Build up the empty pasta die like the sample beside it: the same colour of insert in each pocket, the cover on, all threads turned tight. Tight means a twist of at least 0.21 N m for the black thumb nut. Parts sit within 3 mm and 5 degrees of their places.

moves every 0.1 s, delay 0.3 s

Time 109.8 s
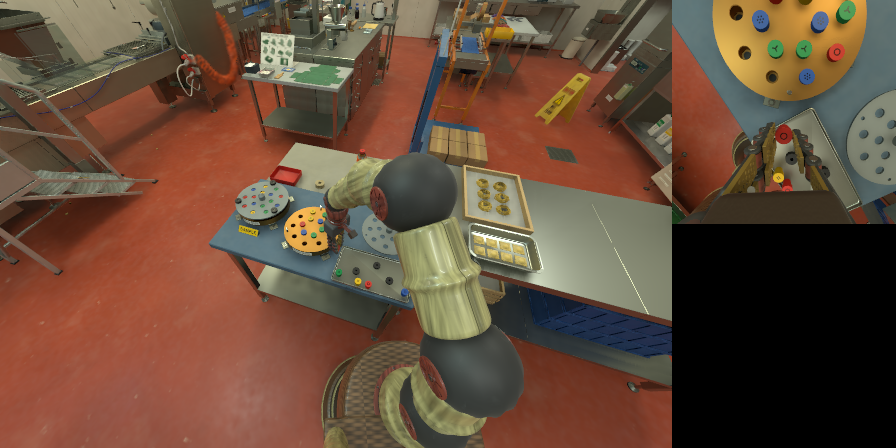C552 R503694379501600500570499571026e529553307

R458496530501493501500
R458498530501493501500
R458500530501493501500
R458502530501493501500
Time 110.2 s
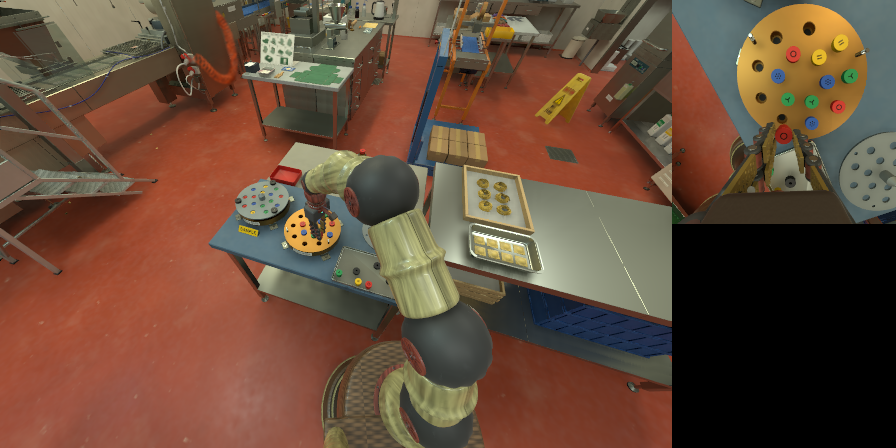C552 R485690392501600500563500578026e520559314

R459504529501494501500
R463507527501494501500
R474510519501495501500
R485510511501497501500
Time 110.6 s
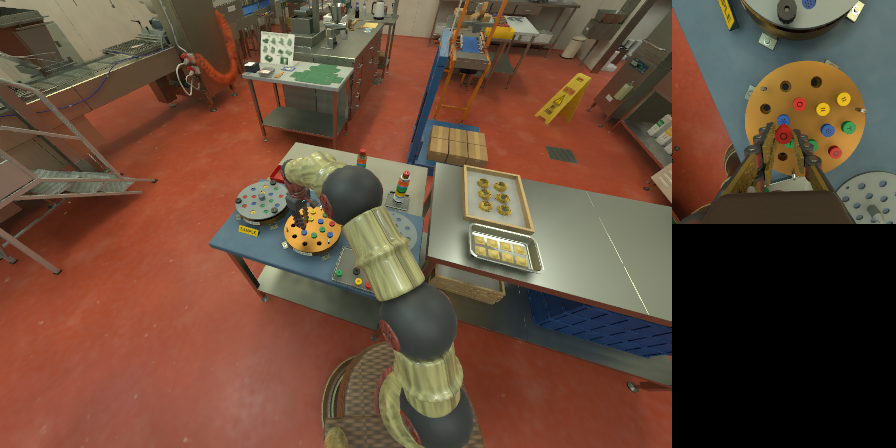C552 R466690406501600500554500584026e510571324

R494505504
hold
hold
hold
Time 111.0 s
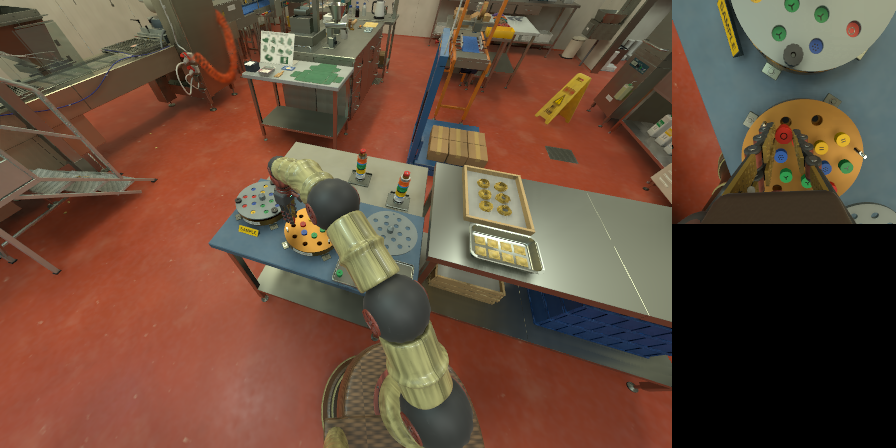C552 R454695414500600500548500588026e503584330

hold
R501499499
hold
R501499499
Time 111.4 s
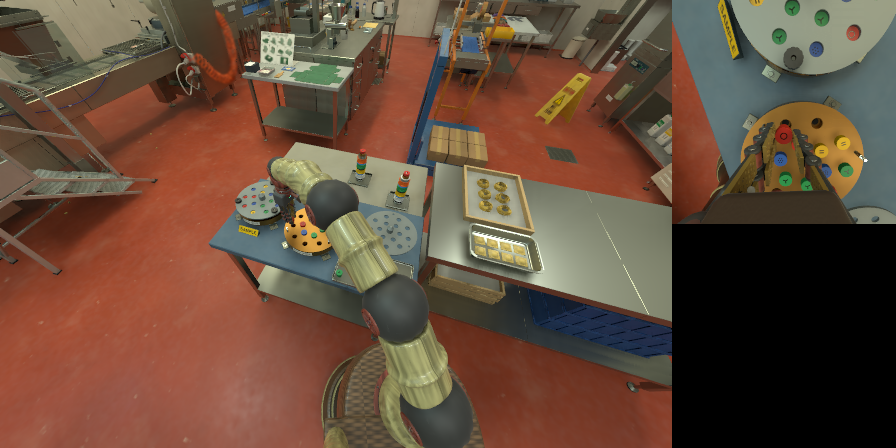C552 R454695415500600500548500588026e503585331

hold
hold
hold
R502501499
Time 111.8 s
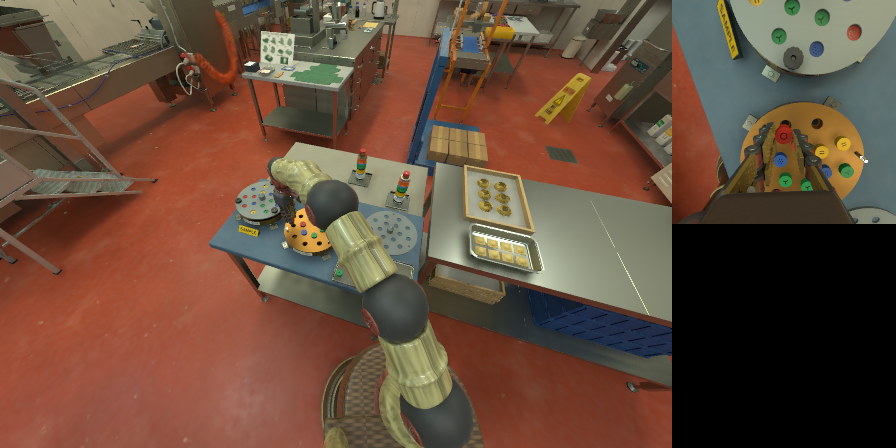C552 R454696415500600500548500588026e503585331

R503505500
R503507500
R502507500
R502509500
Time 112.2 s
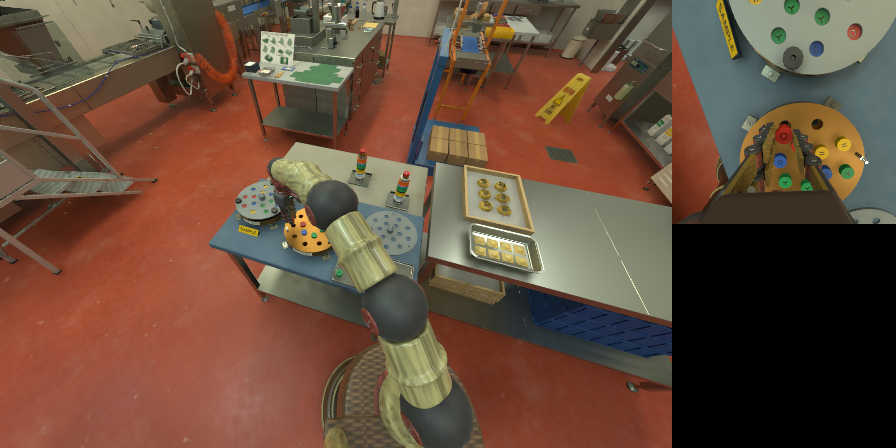C552 R454697415500600500548500588026e503586331

R502512499
R501513498
R501511498500500500510
R501507499
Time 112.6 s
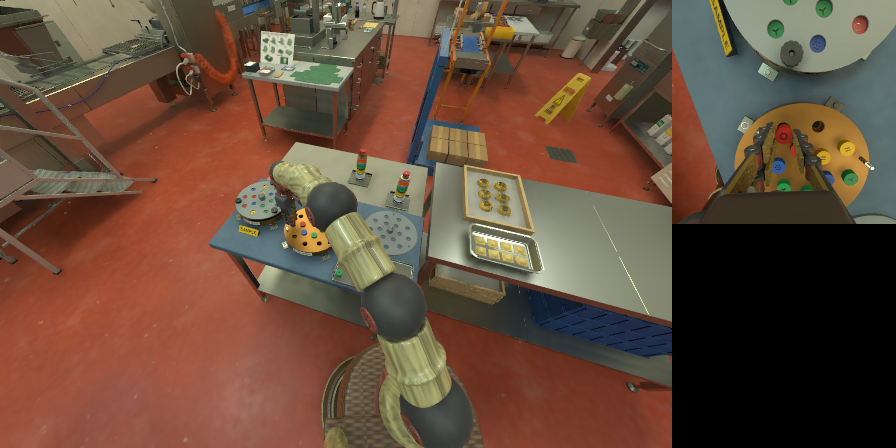C552 R454701416500600500548500588026e502588332

hold
hold
R501498498
hold
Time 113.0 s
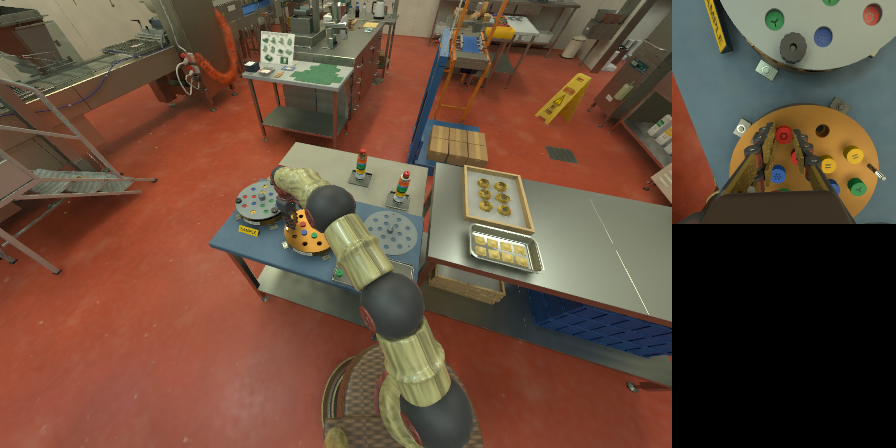C552 R454706416500600500548500588027e502591333

hold
hold
hold
hold
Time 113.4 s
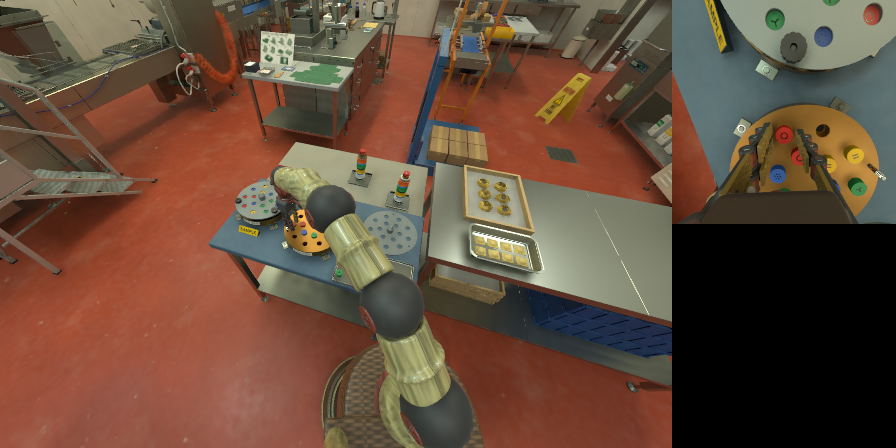C552 R454706416500600500548500588036e502591333

R502497498
hold
hold
R501497499
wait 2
R501486499
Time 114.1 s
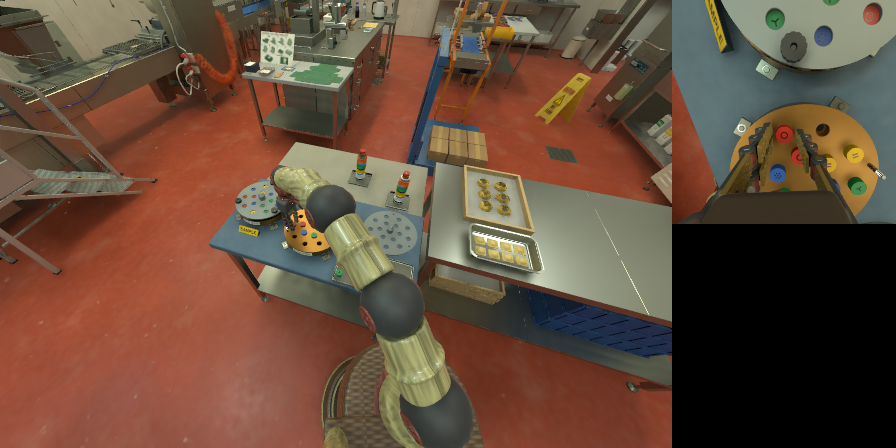C552 R454706416500600500548500588036e502591333

R502473498
R507460494
R514457487
R524462479
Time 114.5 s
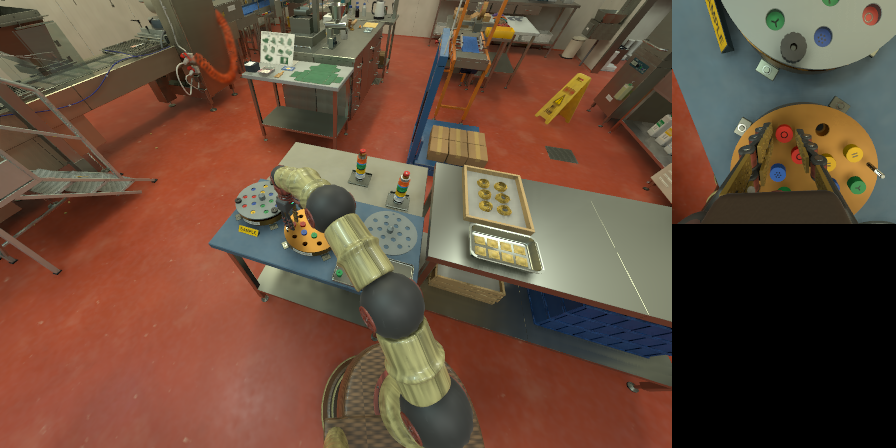C552 R454704415500600500548500588036e502590332

R533475472
R539487467
R540493466
R541497466
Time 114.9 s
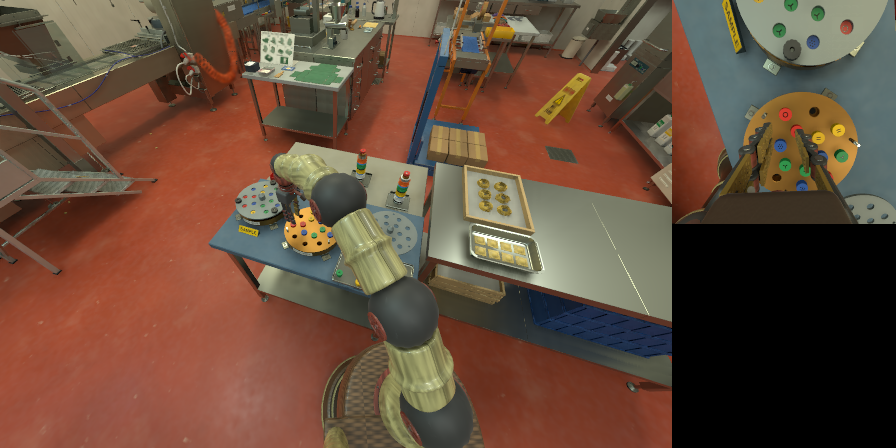C552 R460688411500600501548500588036e507576326

R540498466
R541498466
R540498465
R541498465
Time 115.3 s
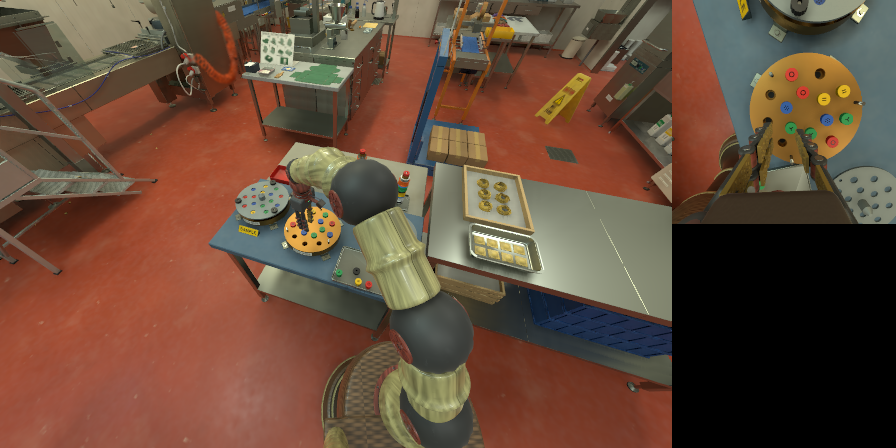C552 R476685397499600501548500588036e517561316

R541498466
R541499466
R540500466
R540501465
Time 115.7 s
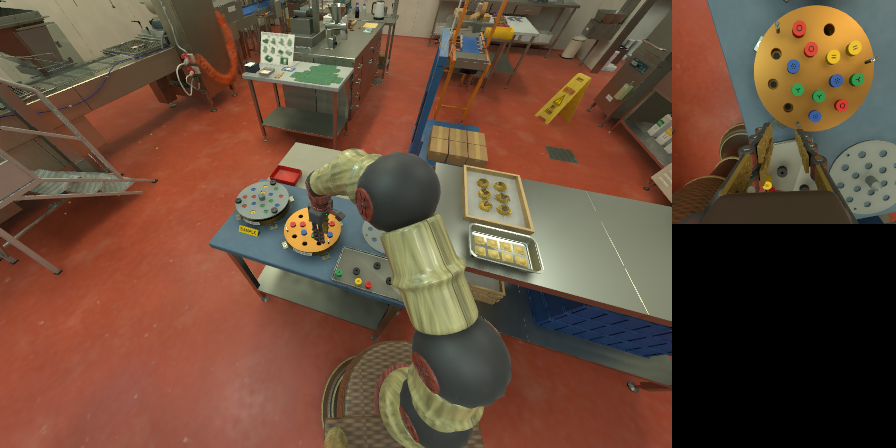C552 R493685382499600501548500588036e526551305

R540502466
R540505466
R540508467
R539512467
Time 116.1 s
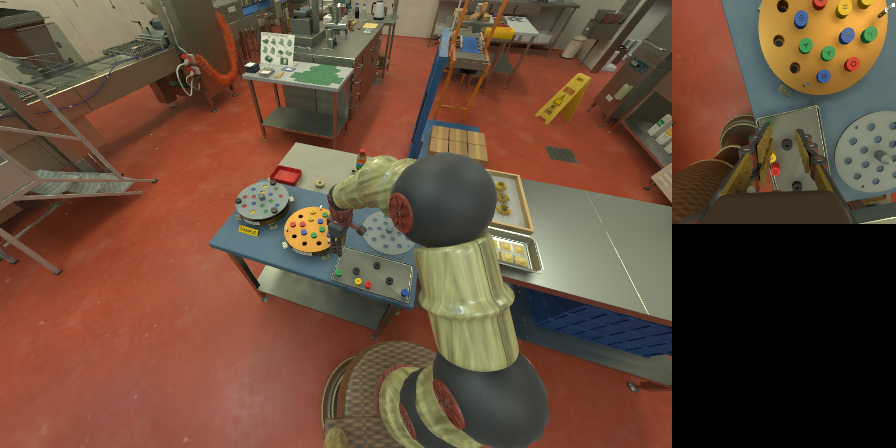C552 R510686368499600501548500588036e535545295

R537517469
R532525473
R525531479
R515529487
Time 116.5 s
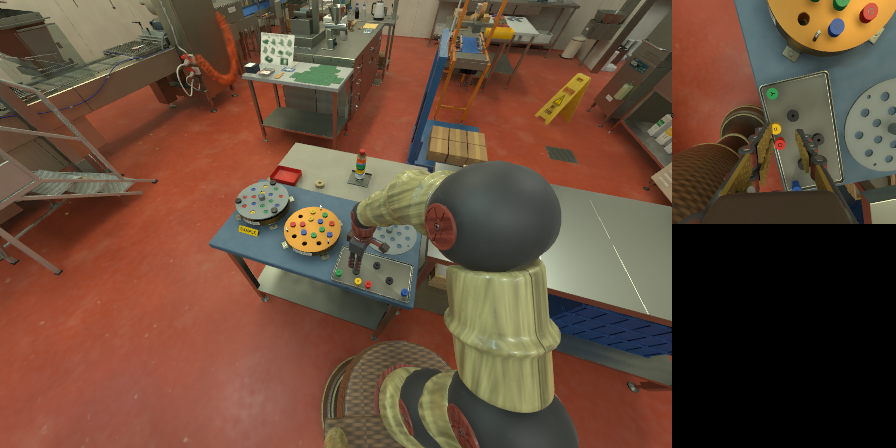C552 R526690354499600501548500588036e542541287

R507521494
R502510498
hold
R501498498
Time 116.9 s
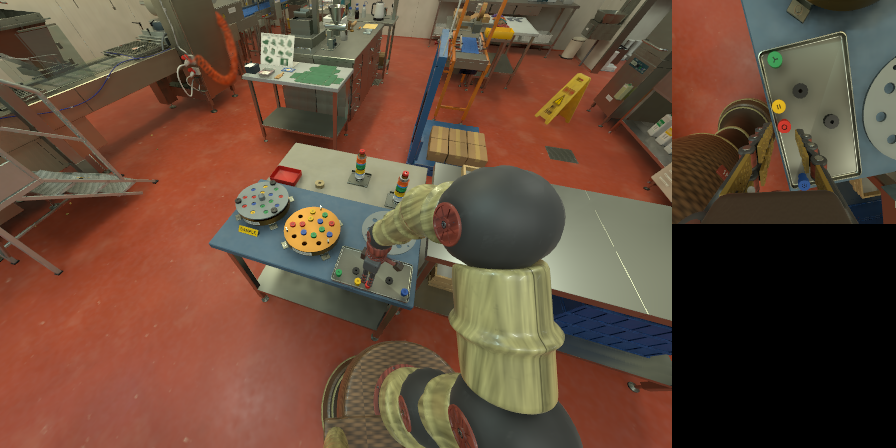C552 R536702345499600500548500587036e544545290

hold
R501500499
R501506501
R501513501
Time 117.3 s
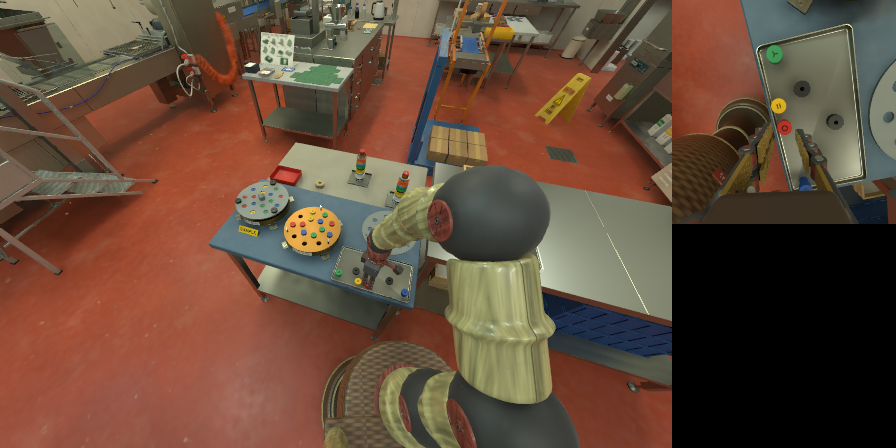C552 R537705344500600500548500588036e544546291

R501515500
R501513499
R501511499
R501509498
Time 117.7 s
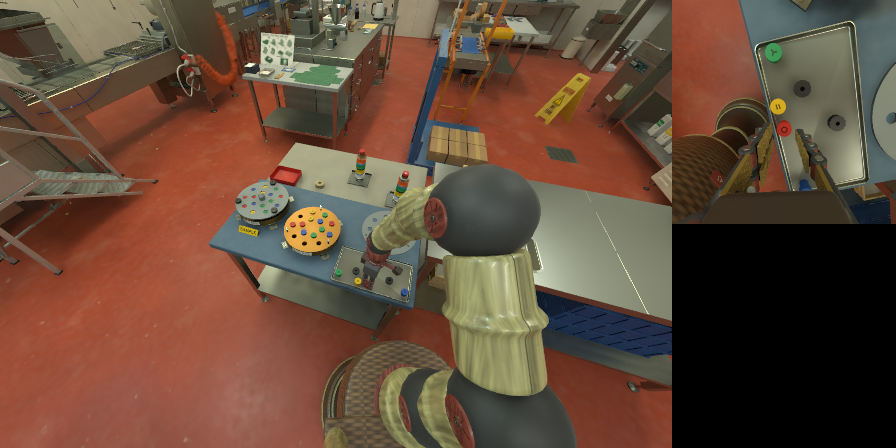C552 R537708345500600500548500588036e544548295

R501504499
hold
R501499499
R501499499500500500481
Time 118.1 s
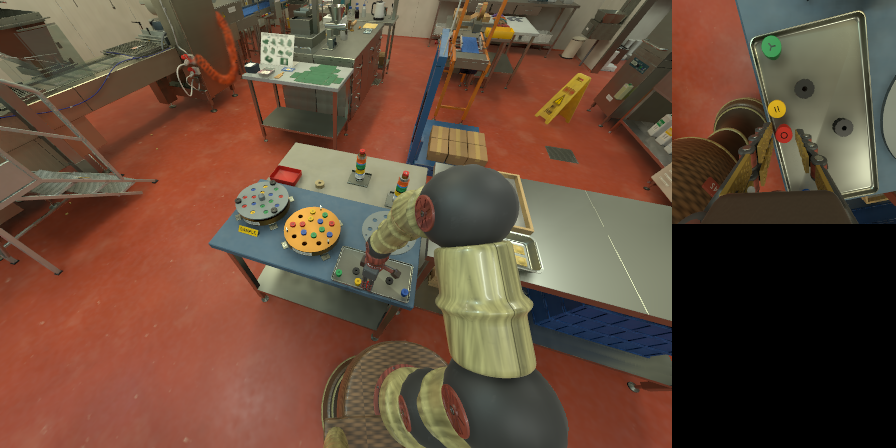C552 R537714344500600500548500588036e543551299

R501499499
hold
hold
R501499499
hold
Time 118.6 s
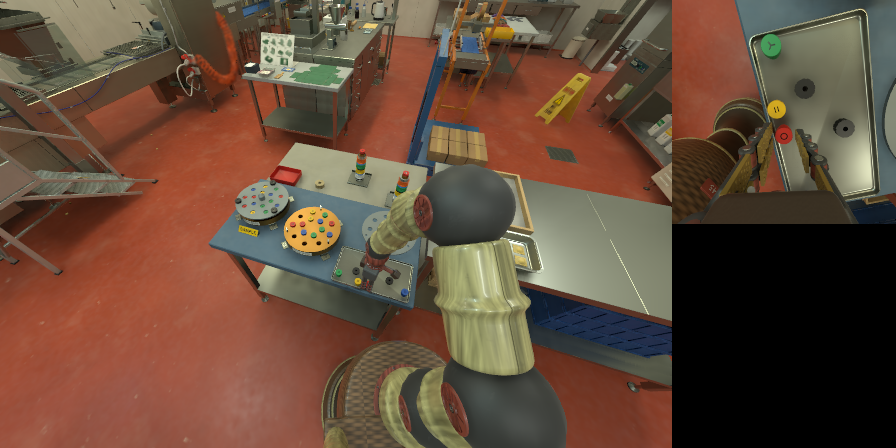C552 R537715345500600500548500588036e543552299

hold
hold
hold
hold
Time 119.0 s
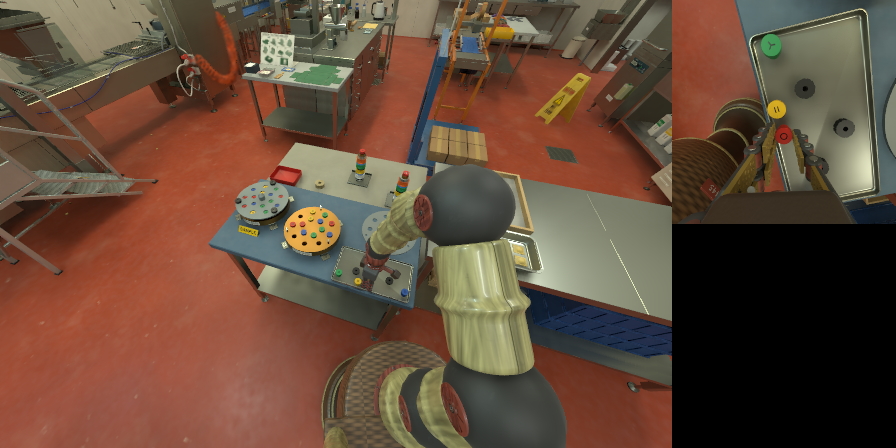C552 R537715345500600500548500588026e543552299

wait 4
R500500499
hold
hold
R500488499
R499475501
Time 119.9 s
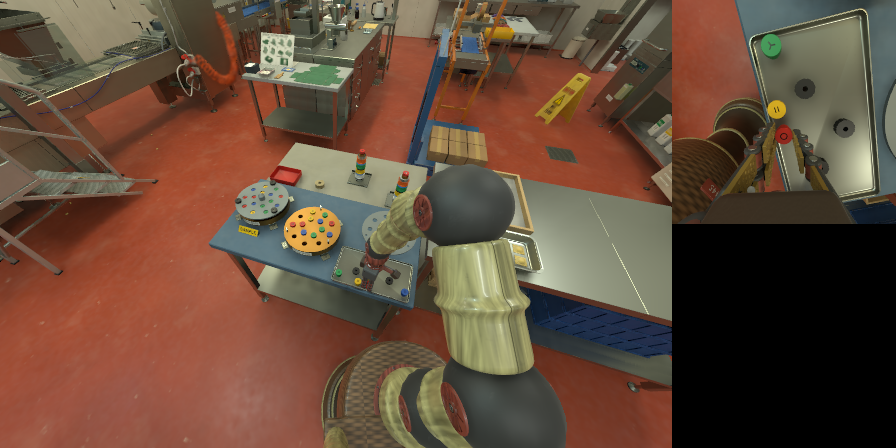C552 R537715345500600500548500588026e543552300

R491463506
R482460511
R472466519
R464475525
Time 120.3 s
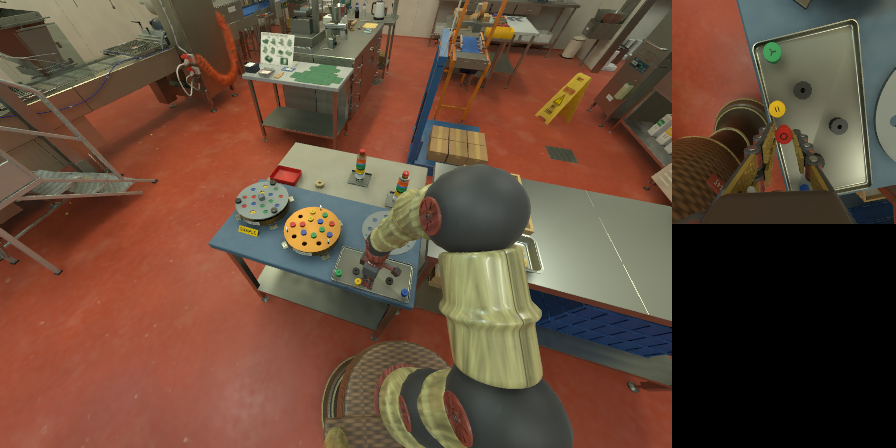C552 R536708345500600500548500588026e544549295

R459484528
R458490529
R458495528
R458496528
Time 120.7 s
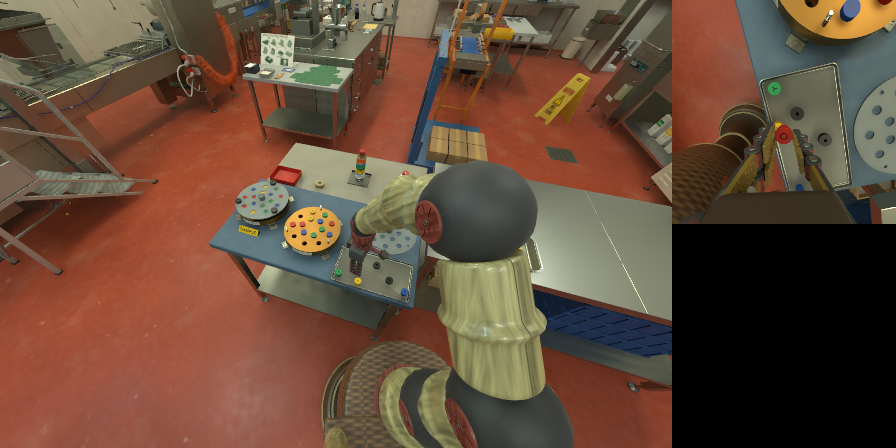C552 R523695355501600500548500588026e540544291

R459497527
R459498528
R458499528
R458499528
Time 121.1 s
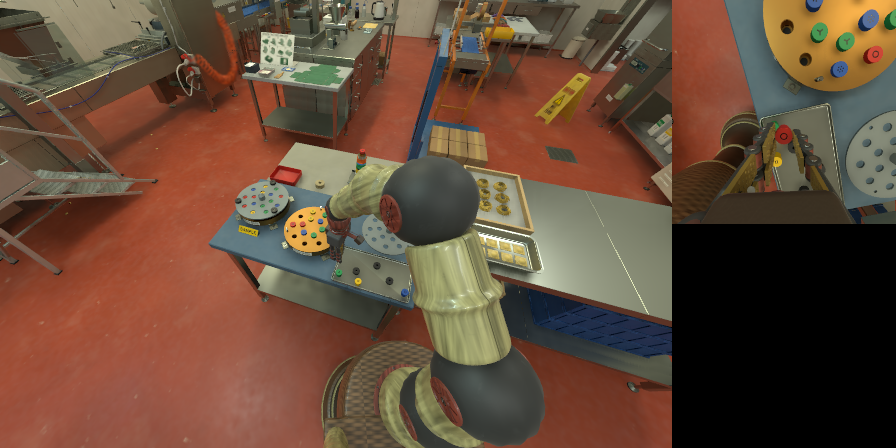C552 R505693367501600499548500588026e532548298

R458499528
R458499528
R458499528
R459499528
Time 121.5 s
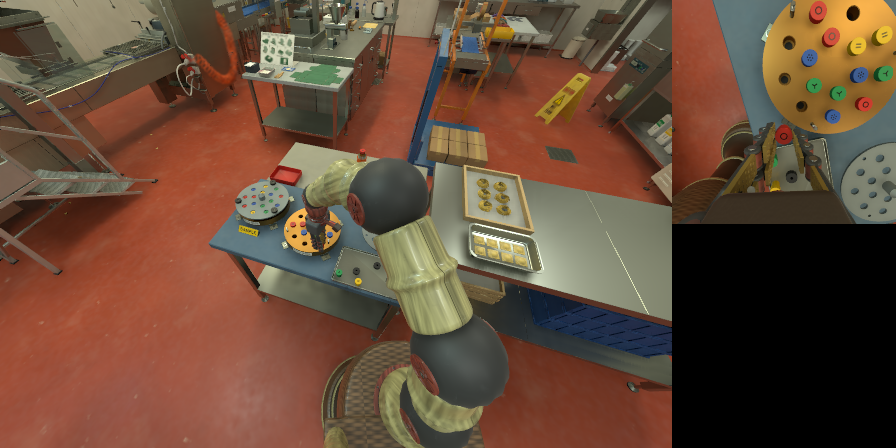C552 R486694380501600499548500588026e522555307

R461500527
R463501525
R471502519
R482502512
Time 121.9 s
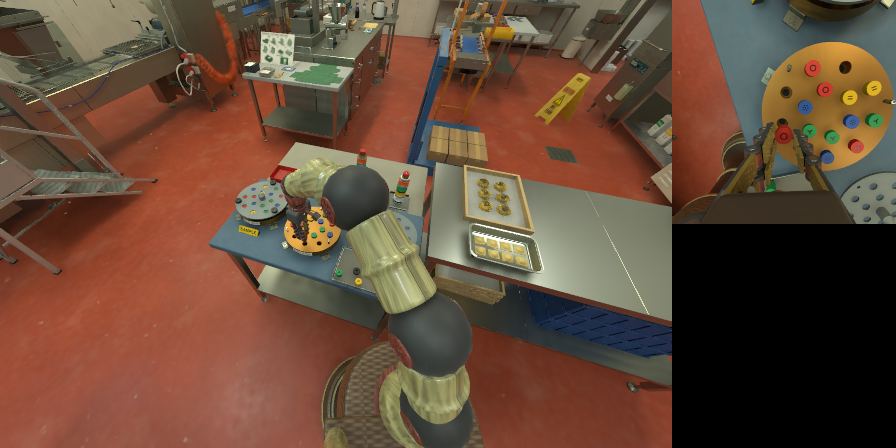C552 R468694392501600499548500588026e512565316

R492500504
hold
hold
hold
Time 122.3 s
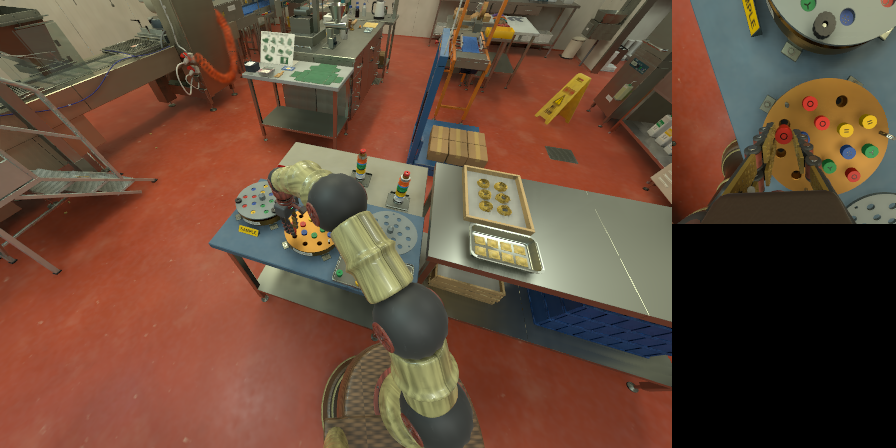C552 R457696400501600500548500588026e506574321

R502507500
R503515501
R503517500
R501513499
